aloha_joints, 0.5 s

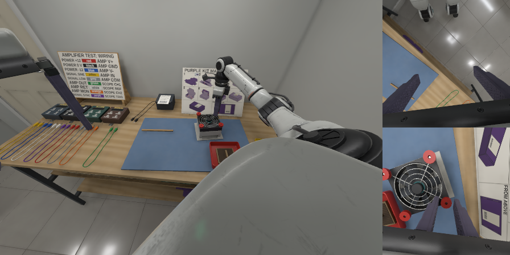R joints 39 61 -12 67 56 -107 143, 438 -604 108, 0 0 -100, 36 -93 0, 34. L joints 126 11 -98 77 124 -97 66, 441 15 363, 0 0 -100, 0 100 0, 128. Torso joints 393. Base. Head -47 43. Camera 127 -60 548, 50 -53 -68, -73 -69 0
[2.191, 0.184, -1.716, 1.337, 2.168, -1.690, 1.145, 1.00, 0.680, 1.065, -0.205, 1.166, 0.977, -1.864, 2.501, 0.27, 0.393, 0.000, 0.000, 0.000, -0.812, 0.749]

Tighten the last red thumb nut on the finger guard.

[2.190, 0.185, -1.717, 1.339, 2.167, -1.689, 1.146, 1.00, 0.715, 1.127, -0.339, 1.169, 1.086, -1.805, 1.485, 0.27, 0.394, 0.000, 0.000, 0.000, -0.812, 0.749]
